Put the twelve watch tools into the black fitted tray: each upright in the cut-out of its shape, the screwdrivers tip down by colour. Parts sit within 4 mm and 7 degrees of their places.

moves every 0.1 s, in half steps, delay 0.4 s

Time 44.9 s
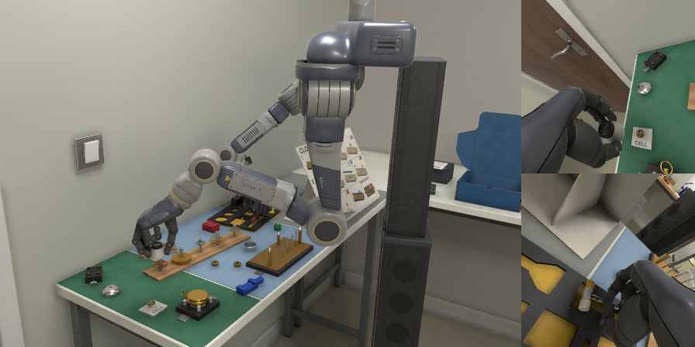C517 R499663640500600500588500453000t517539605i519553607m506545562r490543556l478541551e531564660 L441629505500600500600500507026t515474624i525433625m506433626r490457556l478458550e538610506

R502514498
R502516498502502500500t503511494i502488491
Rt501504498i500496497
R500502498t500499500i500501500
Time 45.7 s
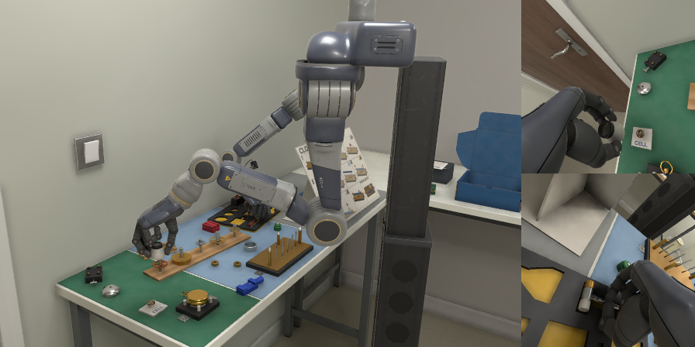C517 R499667640500600500580500440000t517538605i519553607m506545562r490543556l478541551e533567660 L441629505500600500600500507026t515474624i525433625m506433626r490457556l478458550e538610506

Rt500496500i498511501m500499506r500499504l500499503
Rt500498500i498509501m500500507r500498507l501498506
Ri498506501m500500506r500499504l500499503
Rm500500505r500501503l500500503
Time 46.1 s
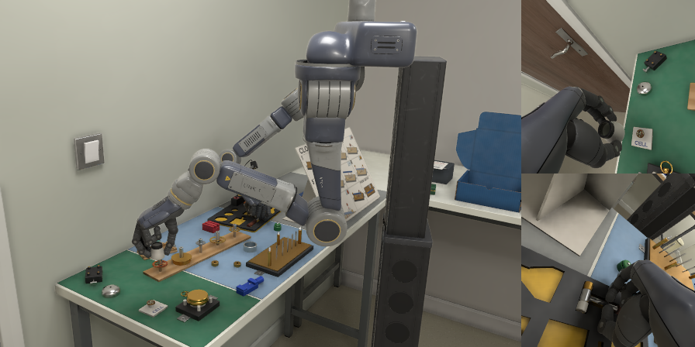C517 R499667640500600500580500440001t517534605i519555606m506545562r490543556l478541551e532567660 L441629505500600500600500507026t515474624i525433625m506433626r490457556l478458550e538610506

Rt500501500i499502501m500500504r500499504l501499503
Rt501506498i501495499m499500500r500499502l501499501
Rt501511495i502489496m500500497r500500498l501500498
Rt501513494i502486494r500500497
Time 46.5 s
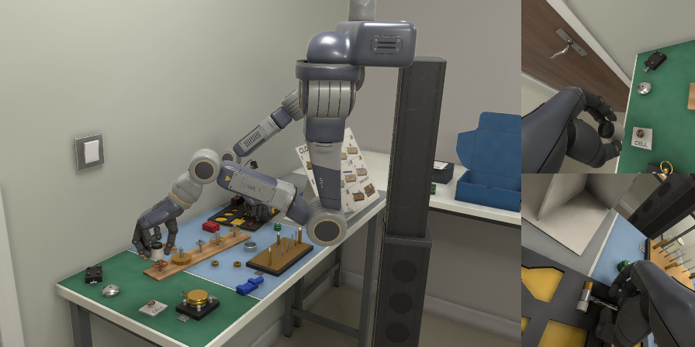C517 R499667640500600500580500440009t517531606i517566607m506544572r490541562l478540556e532567660 L441629505500600500600500507026t515474624i525433625m506433626r490457556l478458550e538610506

R502496498t501508497i501492497m500500497r500500497l501501497
R502480498t499490505i498507505m500500502r500500502l500500502e498484508
R502460498m500500502r500500502e503470515
R500436498m500500502r500500502e512458521
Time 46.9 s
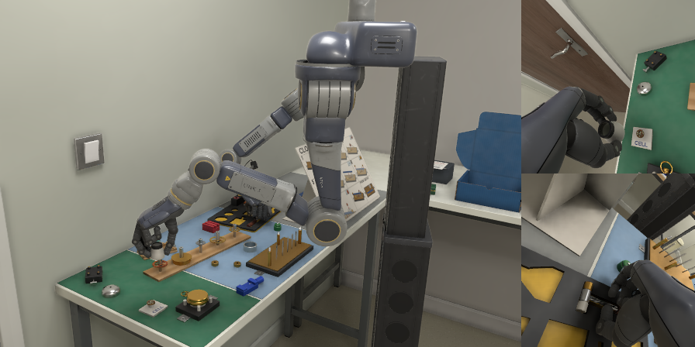C517 R499667640500600500580500440000t518538603i519559604m506544571r490541563l479539557e532567659 L441629505500600500600500507026t515474624i525433625m506433626r490457556l478458550e538610506

R500416498m500500502r500500502l500500502e517450524
R502402498m500500502e523444525 Lt501487497i498507498m500508497
R503396497500502500500e522440523
R503394497e521440519
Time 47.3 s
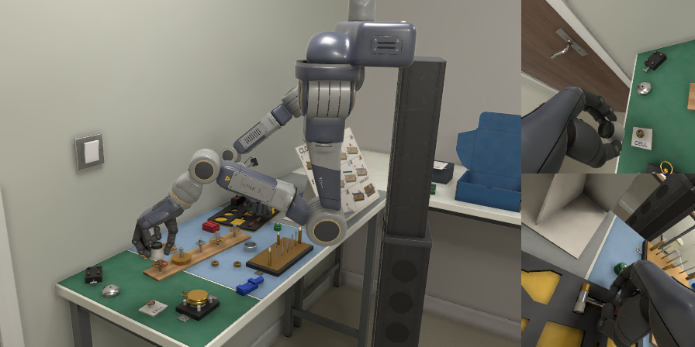C517 R499661640500600500580500440005t517533606i518562608m506544572r490541564l479539558e534561663 L441629505500600500600500507026t515474624i525433625m506433626r490457556l478458550e538610506

R500394498498502500500e519440514
R500396498498504500500e518438512 Le499500506
R502396498e516438510
R502394498500504498500e517444506
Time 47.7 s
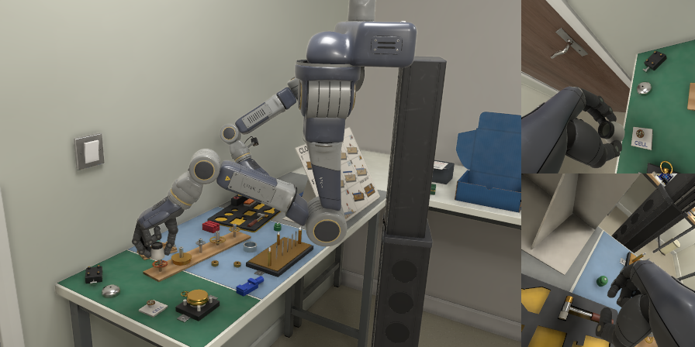C517 R499640640499600501580501440007t517531607i518563608m506543574r490541566l478539560e539548668 L441629505500600500600500507026t515474624i524433625m506434625r490457556l478458550e538610506

R501396496500506500500e518446502 Le500498500
R501406496500506500500e516450499
R502418498500504500500e513456497
R500438498500504500500
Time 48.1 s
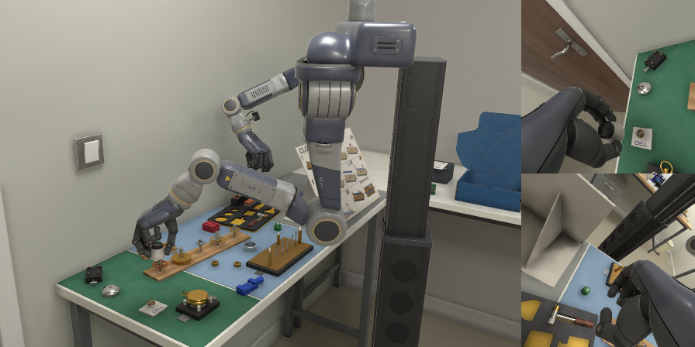C517 R499620640499600500579501438008t517531607i518563608m506543574r490541566l478539560e543537670 L441629505500600500600500507026t515474624i524433625m506434625r490457556l478458550e538610507

R500460498498504500500
R500480498
hold
hold
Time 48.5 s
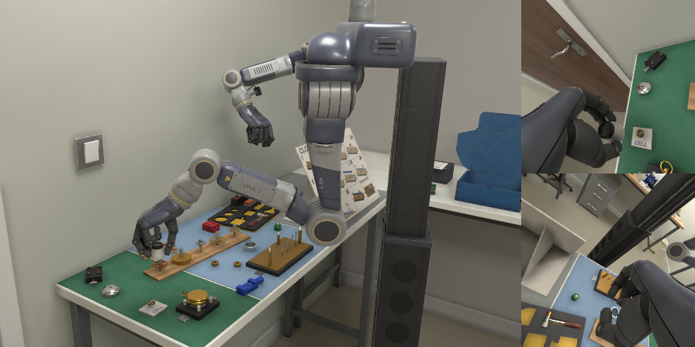C517 R500597640499600501576501435008t517531607i518563608m506543574r490541566l478539560e548524670 L441629505500600500600500507026t515474624i524433625m506434625r490457556l478458550e538610507

hold
hold
hold
B500500498
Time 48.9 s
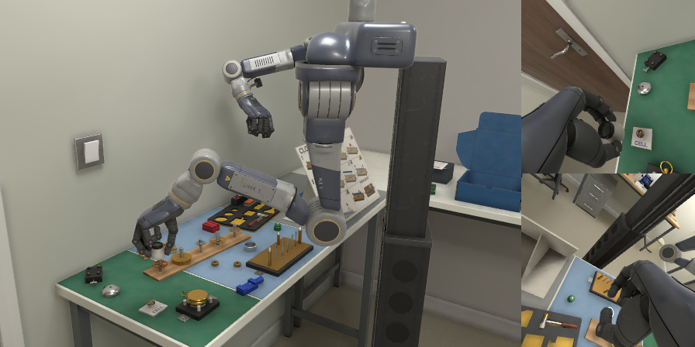C517 R499594640499600500575500434008t517531607i518563608m506543574r490541566l478539560e548524670 L441629505500600500600500507026t515474624i524433625m506434625r490457556l478458550e538610507

B500500493
B501500486
B502500478
R502498498 B502501470
B502501463
B503500456
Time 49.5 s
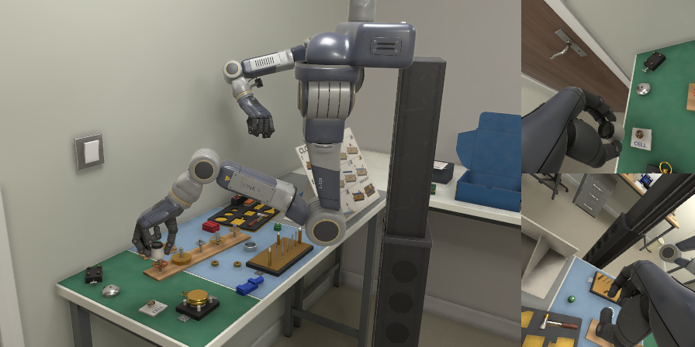C517 R500594640499600500574500433008t517531607i518563608m506543574r490541566l478539560e549524670 L441629506500600500600500507026t515474624i524433625m506434625r490457556l478458550e538610507

B504500450
B505501444
B505501439
Lt500486496 B505500434
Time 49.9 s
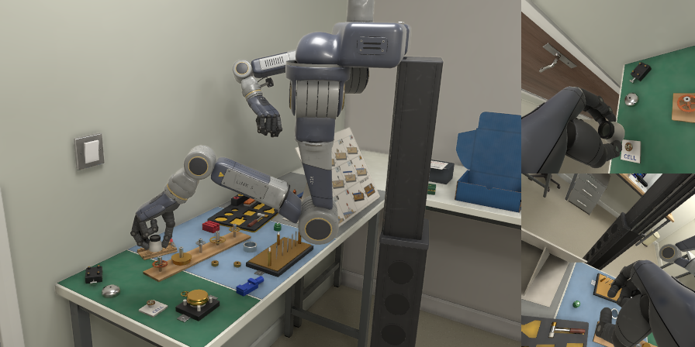C517 R508594646499600500568500427008t517531607i518563608m506543574r490541566l478539560e560524671 L437629517500600500600500498026t515474624i524433625m506434625r490457556l478458550e534610510

B505500430
B505501426
B505501423
B506501421
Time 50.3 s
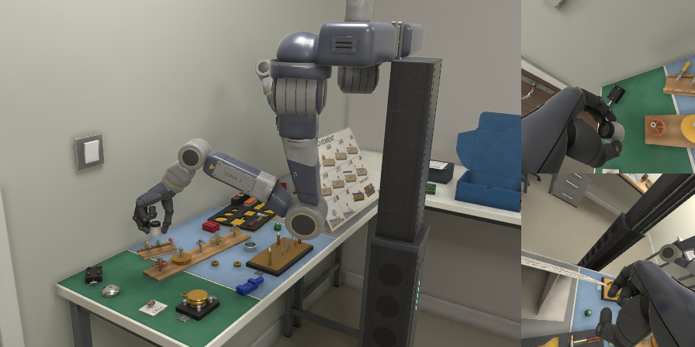C517 R525594654499600500555500416008t517531607i518563608m506543574r490541566l478539560e580524670 L433629539500600500598500481026t515474624i524433625m506434625r490457556l478458550e527610516

B506501420
B506501419
B506500418
B507500418
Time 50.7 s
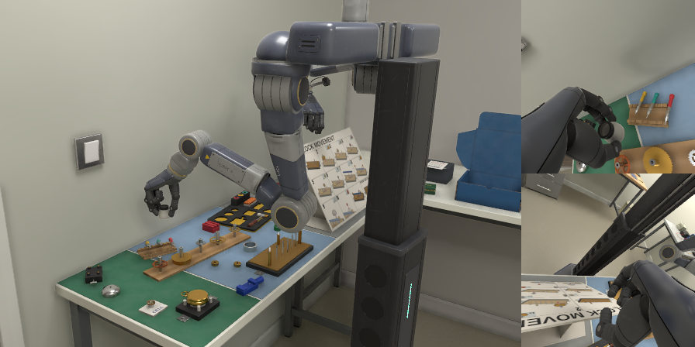C517 R549594660499600500535500406008t517531607i518563608m506543574r490541566l478539560e607524663 L434629569500600500591500459026t515474624i524433625m506434625r490457556l478458550e520610525

B506501420
B506501422
B506501425
R499498496500500498500 B506501428
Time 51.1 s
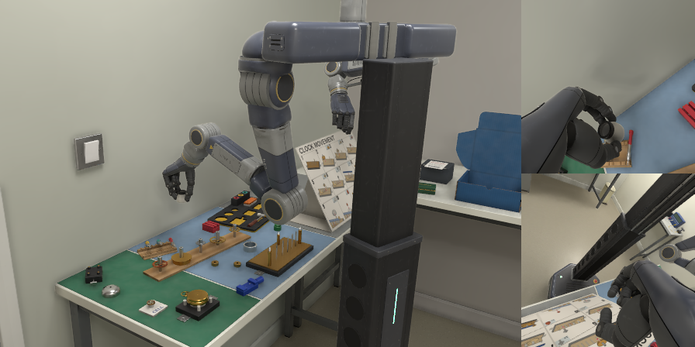C517 R577594661499600500510500401008t517531607i518563608m506543574r490541566l478539560e633524650 L443629601500600500578500438026t515474624i524433625m506434625r490457556l478458550e515610537

B505500432
B504500437
B504501442
B504501447
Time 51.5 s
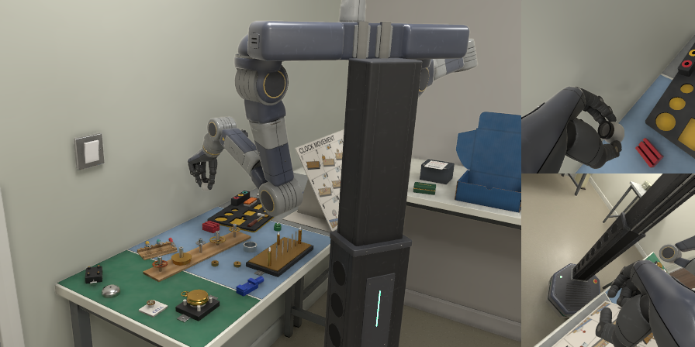C517 R606594654499600500483500401008t517531607i518563608m506543574r490541566l478539560e659524625 L461629632500600500559500419026t515474624i524433625m506434625r490457556l478458550e513610553

B504500453
B503500461
B502501468
B502501474
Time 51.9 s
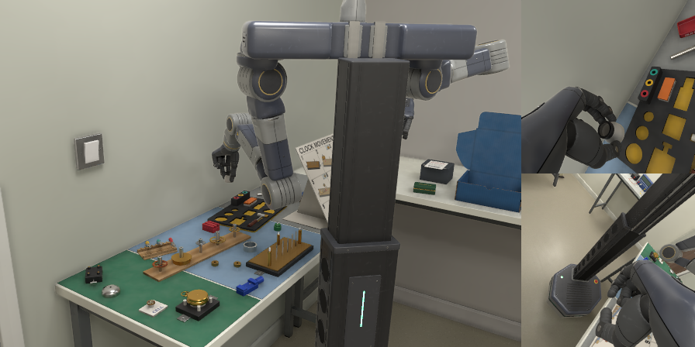C517 R623594645500600500467500406008t517531607i518563608m506543574r490541566l478539560e669524611 L476629649500600500544500410026t515474624i524433625m506434625r490457556l478458550e514610560

B502500481
B501500489
hold
hold
